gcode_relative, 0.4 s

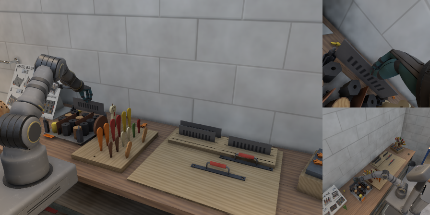R 650 245 145, 18 0 -98, 98 2 18, 0, tips 13 33 104, 17 43 105, 4 44 105. Base. Camera -409 -700 657, 84 39 -38, 43 -90 1

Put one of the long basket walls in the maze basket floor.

G91 G1 X0.3 Y1.0 Z-9.4 A-0.5 B0.6 C0.0 S0.4
